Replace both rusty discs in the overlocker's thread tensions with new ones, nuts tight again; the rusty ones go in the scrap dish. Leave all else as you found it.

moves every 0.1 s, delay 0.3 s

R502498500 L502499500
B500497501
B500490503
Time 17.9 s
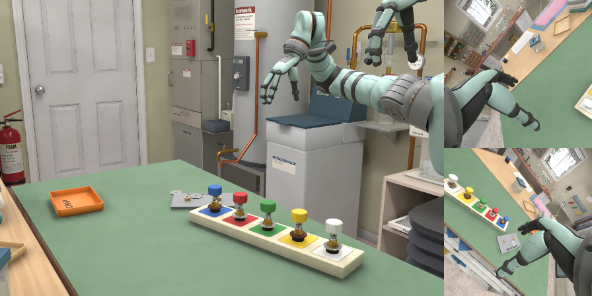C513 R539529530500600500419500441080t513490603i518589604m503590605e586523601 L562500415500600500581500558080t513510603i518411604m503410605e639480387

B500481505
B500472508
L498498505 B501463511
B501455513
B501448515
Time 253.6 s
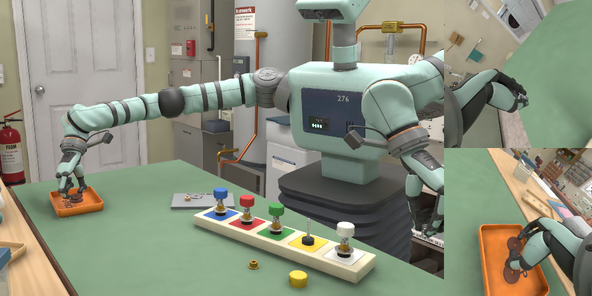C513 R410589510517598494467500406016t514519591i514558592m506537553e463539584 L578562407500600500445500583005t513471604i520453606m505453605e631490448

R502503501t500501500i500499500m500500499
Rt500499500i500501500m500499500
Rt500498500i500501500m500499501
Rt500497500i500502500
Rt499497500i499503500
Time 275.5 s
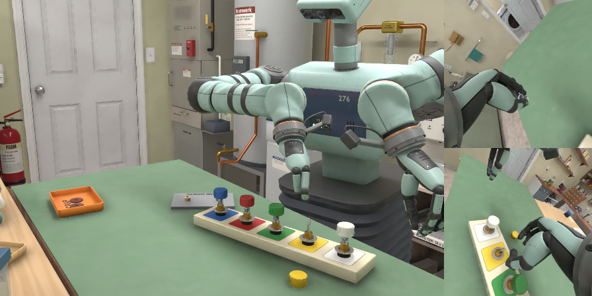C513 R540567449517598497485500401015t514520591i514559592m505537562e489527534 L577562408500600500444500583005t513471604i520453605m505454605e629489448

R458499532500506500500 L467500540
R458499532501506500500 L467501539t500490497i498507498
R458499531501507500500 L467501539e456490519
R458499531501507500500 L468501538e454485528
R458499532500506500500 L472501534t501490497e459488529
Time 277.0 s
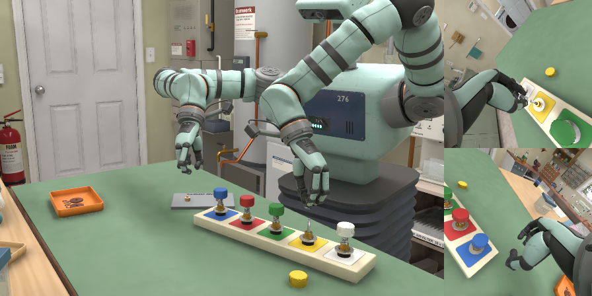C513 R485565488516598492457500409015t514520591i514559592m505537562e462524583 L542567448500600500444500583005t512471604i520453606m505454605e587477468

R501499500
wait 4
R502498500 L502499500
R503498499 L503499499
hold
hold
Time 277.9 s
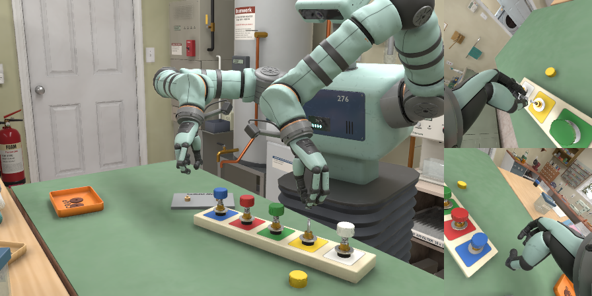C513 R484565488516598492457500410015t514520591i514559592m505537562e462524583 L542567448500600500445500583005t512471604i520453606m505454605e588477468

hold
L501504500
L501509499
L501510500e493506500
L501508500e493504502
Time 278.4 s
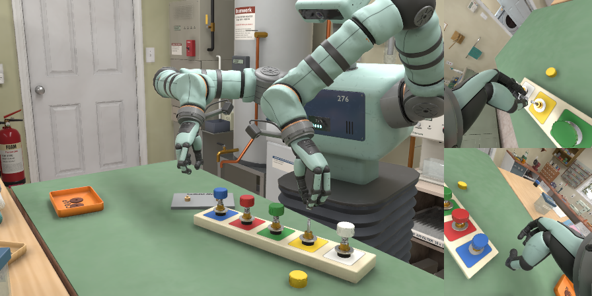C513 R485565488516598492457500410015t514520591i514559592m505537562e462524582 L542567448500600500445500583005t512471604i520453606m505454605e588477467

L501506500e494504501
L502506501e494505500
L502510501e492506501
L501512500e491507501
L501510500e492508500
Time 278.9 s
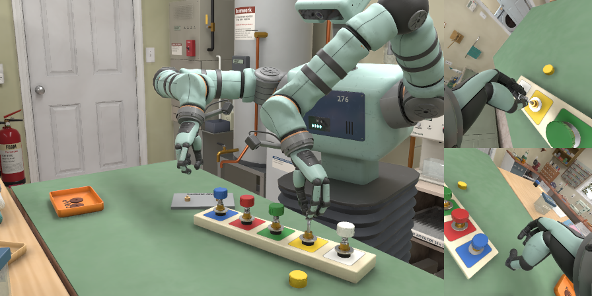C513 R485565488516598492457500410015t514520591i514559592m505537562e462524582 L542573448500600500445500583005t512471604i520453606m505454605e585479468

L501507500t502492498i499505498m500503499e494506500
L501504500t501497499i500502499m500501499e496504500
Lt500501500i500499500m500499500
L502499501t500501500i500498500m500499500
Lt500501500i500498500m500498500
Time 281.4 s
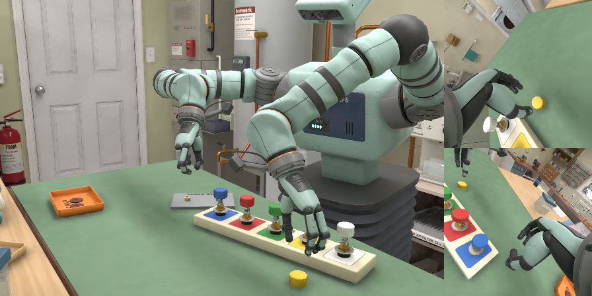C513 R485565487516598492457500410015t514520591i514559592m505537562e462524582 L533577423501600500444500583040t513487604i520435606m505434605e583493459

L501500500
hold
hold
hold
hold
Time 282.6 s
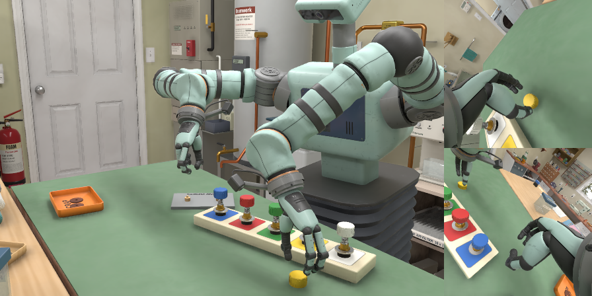C513 R485565488516598492457500410015t514520591i514559592m505537562e462524582 L533586422500600500444500583040t513487604i520435606m505434605e580499458

L502501500t500496500i500506500m500505500
Lt500496500i500506500m500505500
Lt500496500i500506500m500505500
Lt500501500i500501499m500505500
Lm500505500
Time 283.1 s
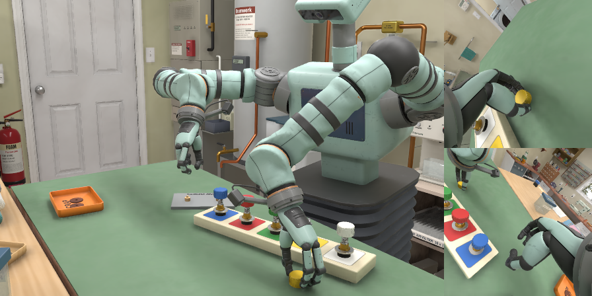C513 R485565488516598492457500410015t514520591i514559592m505537562e462524583 L533591422500600500445500583027t513481604i520442606m505441605e579503457

Lt500495499i499505499m500501499
Lt501488498i499507499m500501499
hold
Lt501489498m500502499
Lt501489498i499507498m500503499
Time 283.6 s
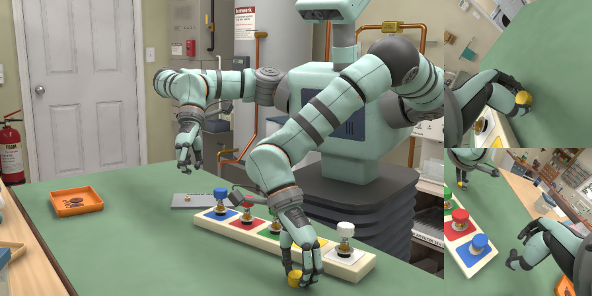C513 R485565488516598492457500410015t514520591i514559592m505537562e462524582 L533591422500600500445500583024t513483605i520445605m505446606e579503457

Li499508498
hold
L501498501
L501493501
L501487501
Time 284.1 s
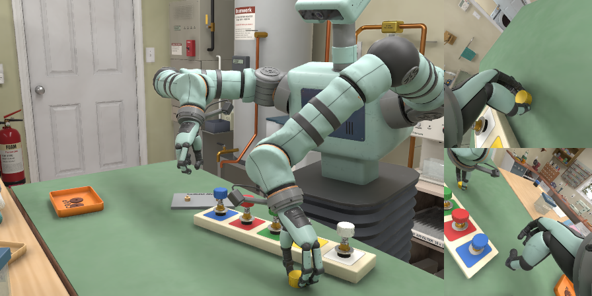C513 R485565488516598492457500410015t514520591i514559592m505537562e462524582 L533591422500600500445500583022t512480605i520446606m505445605e579503457

L501477501
L501468501
L502462502500499500500
L503459505500498500500
L506462514500496500500t502488497
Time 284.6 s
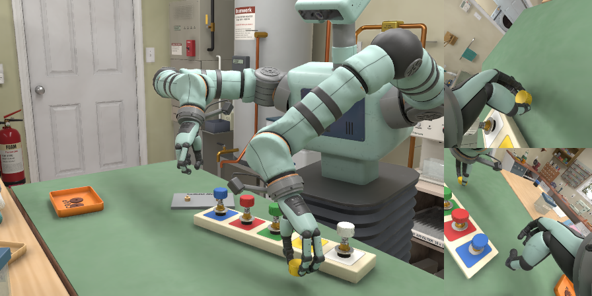C513 R485565487516598492457500410015t514520591i514559592m505537562e462524583 L533584422500600500445500583022t512480605i520446606m505445605e580499458

L509469523500493500500t503486496i498509497m500504498
L513481534501490500500t503485496m500505498
L516492542501488500500i498510497
L515499540500489499500e491483522
L513502533500491499500e486484528
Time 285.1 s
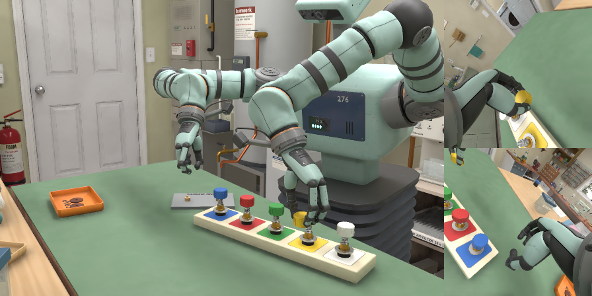C513 R485565488516598492457500410015t514520591i514559592m505537562e462524583 L536566430499600499438500578022t513480604i520445606m505445605e585486462

L509503521501493499500e487490522
L505504511501496500500e490498512
L503503505t501488497i499509497m500503499
L503502502t501490498i499508498m500502500
hold
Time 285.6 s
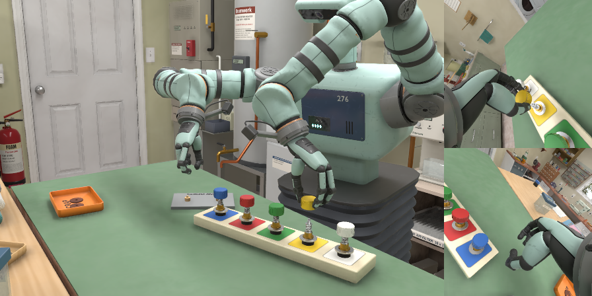C513 R485565488516598492457500410015t514520591i514559592m505537562e462524582 L542566447500600500426500567021t513480604i520445606m505446605e582476474

hold
hold
hold
hold
L501503501
L502507501
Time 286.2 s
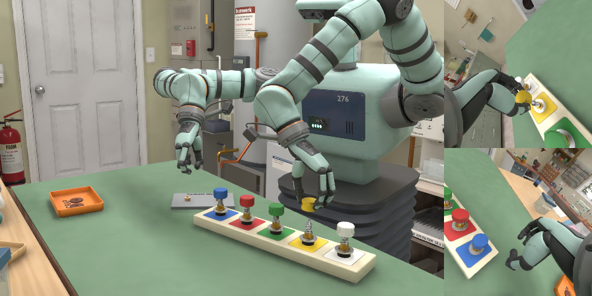C513 R485565488516598492457500410015t514520591i514559592m505537562e462524582 L542567448500600500426500567022t513480604i520445606m505445605e581475475

L502508501e492506502
L501508501
L501506501
L502504500
L502504500
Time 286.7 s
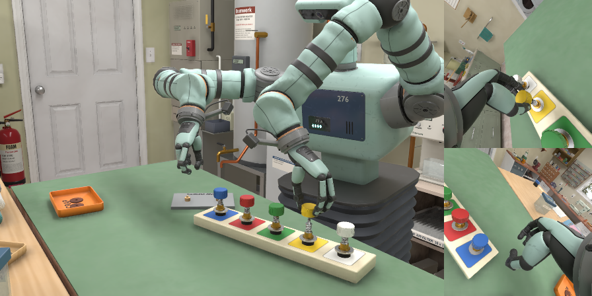C513 R485565488516598492457500410015t514520591i514559592m505537562e462524582 L542571448500600500426500567022t513480604i520445606m505445605e579477476

L501504501
hold
hold
L501500500500507500500t501487497i499510497m500504498
L501500500500517500500t501482495i498513496m500506497
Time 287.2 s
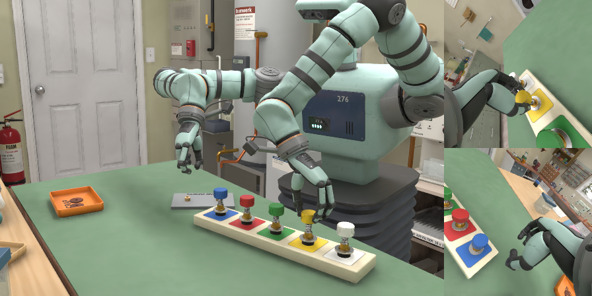C513 R485565488516598492457500410015t514520591i514559592m505537562e462524582 L542574448500600500426500567022t513480604i520445606m505445605e578478476

L501500500500531500500t501481494m500507497
L502499500500545500500m500506498
L502500501501552500500t502481495e538500468
L502501502501553500500e553519446
L502500501501553501500e564535440
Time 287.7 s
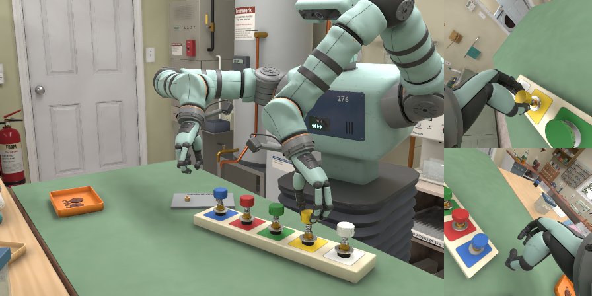C513 R485565488517598492457500410015t514520591i514559592m505537562e462524582 L542574448500600500453500588021t512480604i520446606m505446605e581476474

L502500500500553501500t502483495i498515495m500507497e563536453
L502500501500553501500
L501500501500552500500
L502500501501552500500
L503500502501551500500
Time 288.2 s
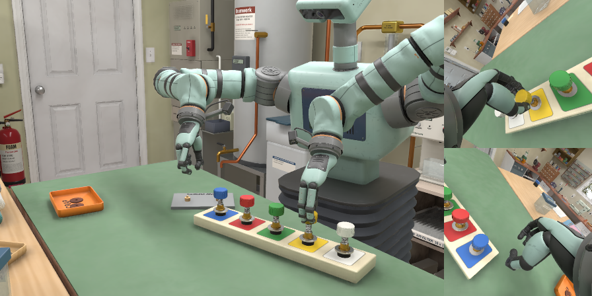C513 R485565487516598492457500410015t514520591i514559592m505537562e462524582 L542574448500600500540500592021t513479604i520445606m505446605e609485452

L503500502501545500500
L502500501500538501500e505506498
L501500501500535501500e509525490
L502500500500540500500e510544484
L503500500501548500500
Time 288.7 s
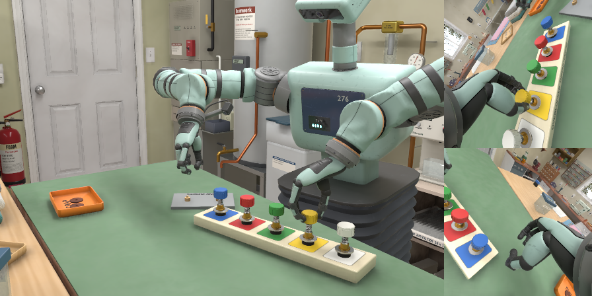C513 R485565487516598492457500410015t514520591i514559592m505537562e462523583 L542574448501600500599499515021t512478604i521445606m506444605e628492447

L503500501501552500500
L502500501501553500500
L502499501501554500500t504483496e465536493
L502499501501553500500t504486496i497513496m499507498e461538496
L503500500501541500500t502494499i499505499m500503500
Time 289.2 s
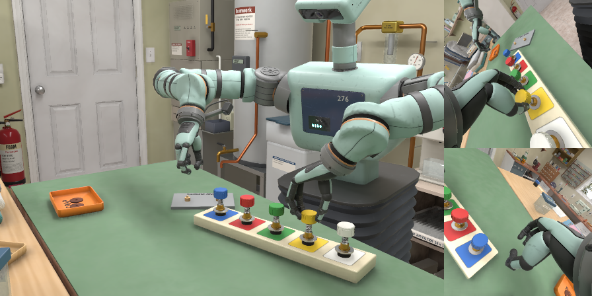C513 R485565488516598492457500410015t514520591i514559592m505537562e462524583 L542574448501600499583499444021t512478604i521445606m506445605e630510441

L503500500500527500500t500500499i500499500m500499500
L503500500499513500500t500501500i501499500e487506502
Lt500501500i500498500m500498500
L502499500500493500500t500502500i500498500m500498500
L502499500500484500500t500504500i500495500m501495500
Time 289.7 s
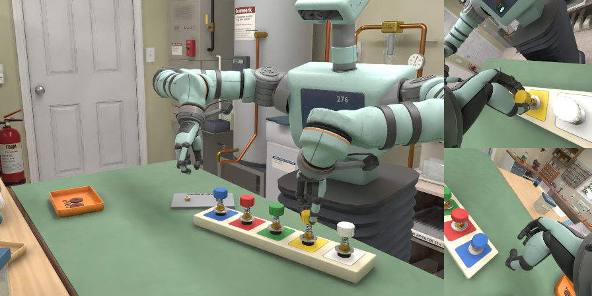C513 R485565488516598492457500410015t514520591i514559592m505537562e462524582 L542574448500600500513500401023t511480604i521444606m505444605e614523439

L501499501500470500500t501504500i500494499m501494500
L501499501500456500500t501502500i499496499m500495500
L501498501499450500500m500499500
L501498501499448500500t501500500i499500500
L500498501500447501500e526477505
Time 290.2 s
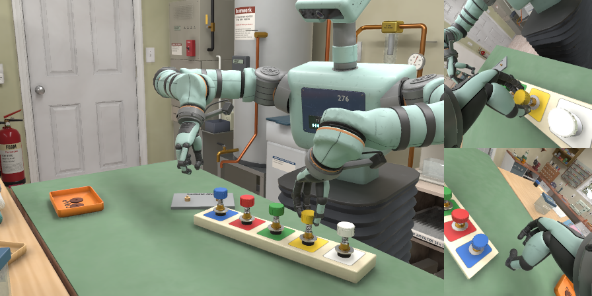C513 R485565487516598492457500410015t514520591i514559592m505537562e462523582 L542574448500600500537500407032t511483604i521439606m506439605e619523439

L500498501500447501500
L501497502500450501500
L500497502500453501500
L500498502500451501500
L500498501500449501500
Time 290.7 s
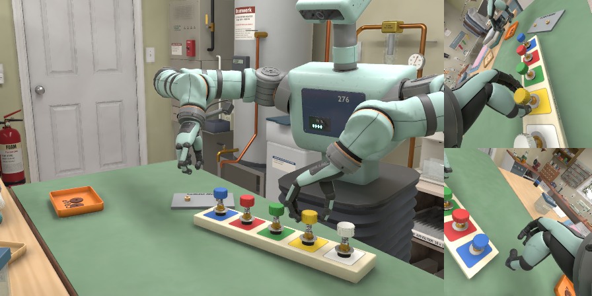C513 R485565487516598492457500410015t514520591i514559592m505537562e462524582 L543574447501600499598498479034t512484604i520438605m506438605e635513441

L499497500499447501500
L499498500499447500500
L499498501499448500500
L500498501499448499500e446479512
L501498501499453499500
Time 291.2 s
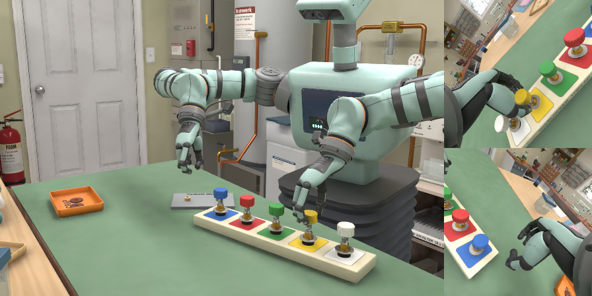C513 R485565487516598492457500410015t514520591i514559592m505537562e462524582 L542574448500600501567499574034t513484604i520438605m506438605e628507441

L501497501499460499500
L501499501500465499500e462483519
L501500503501465498500e451456543
L502499502500459498500e440444567
L500494499498457500500t500497500i500504500m500504500e447462566
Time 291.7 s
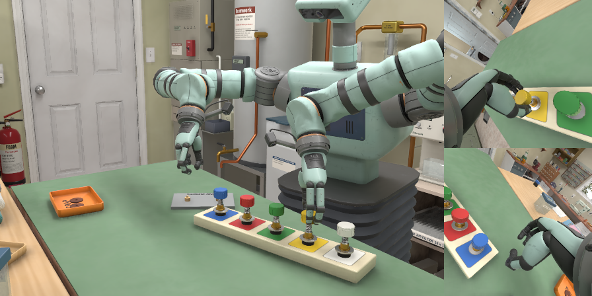C513 R485565488516598492457500410015t514520591i514559592m505537562e462523582 L542574448500600500488500599034t513484604i520438605m506438605e604498447

L498494499499467501500t500496500i500505500m500505500e464486544
L499497500500480501500t500496500i500505500m500505500e478498525
L501498499500491500500t500496500i500505500m500505500
L502499499500497500500t500497500i500501500m499500500
Lt500499500i500501500m500501500
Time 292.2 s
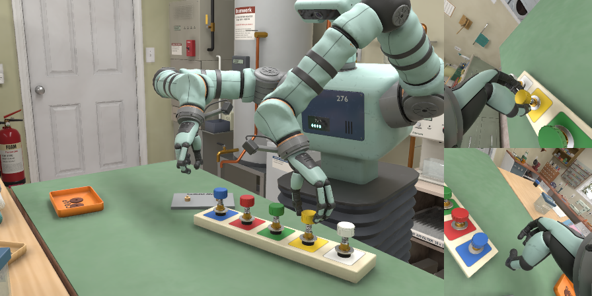C513 R484565488517598492457500410015t514520591i514559592m505537562e462524582 L542573448500600500429500570027t513481604i520441605m506441605e580479473

Lt501491498i499503499m500503498
L502499501500503500500t502485496i499508498m500508497
L502499501500509499500t502482495i499509498m499509497
L502499500500519499500i499509497
L502499500500535500500t501482495i499510497m500509497
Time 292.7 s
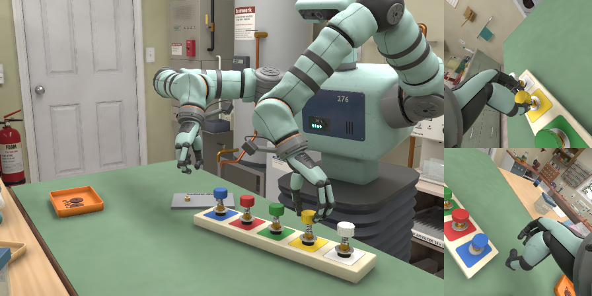C513 R485565488516598492457500410015t514520591i514559592m505537562e462524582 L542573448500600500426500567023t512479604i520443605m506443605e577478476

L502499500500547501500
L502499501501551500500e542504461
L501500501501552500500e557522442
L501500500501553501500e564535442
L501499500501553501500e564536455
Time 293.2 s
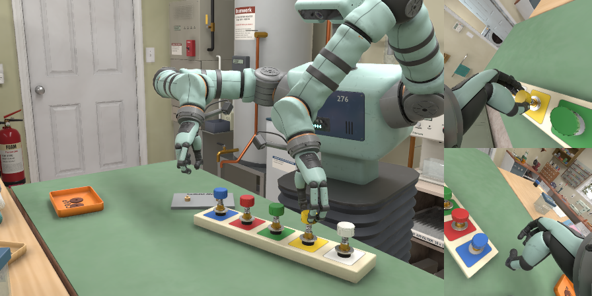C513 R485565488517598492457500410015t514520591i514559592m505537562e462524582 L542574448501600500476501597021t513478604i520444605m506444605e585475473

L501499500500552501500
L501499500500551500500
L501499500500550500500
L502500501501548500500e524507497
L502500501501542500500
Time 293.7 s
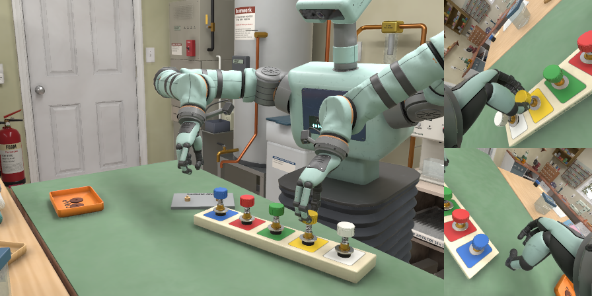C513 R485565487516598492457500410015t514520591i514559592m505537562e462524582 L542574448501600500568500573021t513478604i520444605m506444605e617489448

L501499500501537501500e508510496
L500499500500536501500e513533487
L501500500500542500500
L501500500501549500500
L501499500502552500500
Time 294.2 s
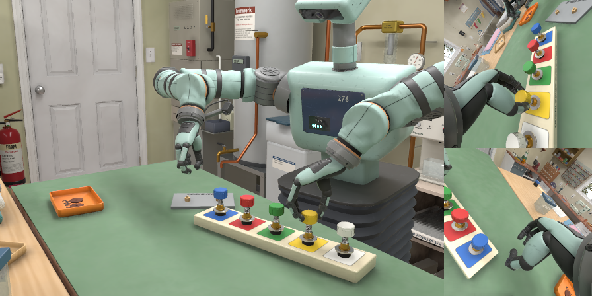C513 R485565487516598492457500410015t514520591i514559592m505537562e462524582 L542574448501600500600499506021t512478604i520444605m506444605e630494446

L501499501502553500500
L500499501501553500500e464534494
L501499501500551500500t502487496i499508498m499507498e461533497
L501499501500539500500t500495499i500503499m500502499
L501499501500524500500t500501500i500499500m500499500e477514502
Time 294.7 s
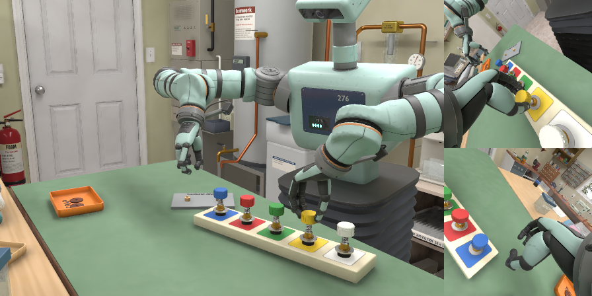C513 R485565487516598492457500410015t514520591i514559592m505537562e462523582 L542574448500600500559500419021t513478604i521444605m506444605e626513440

L501499501500510500500i500499500
L501499501500500499500t500502500i500498500m500498500
L501499501500492499500t500502500i500498500m500497500
L501499501500483500500t500504500i500496500m500495500
L501499501499468500500m500497500
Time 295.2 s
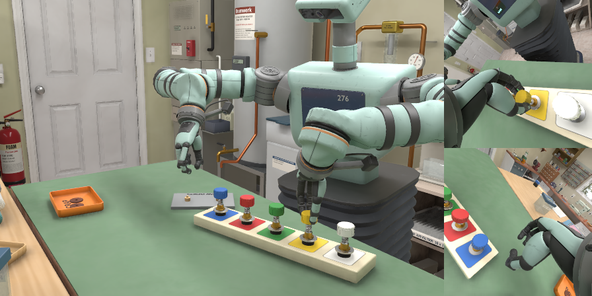C513 R485565488516598492457500410015t514520591i514559592m505537562e462523583 L542574448500600500513500401025t513480604i521442605m505442605e613523439

L502499501499454500500t500502500
L502498501500449500500
L501498501500448501500i499500500
L501498500500447501500i499500500
L500498501500448501500e515473506
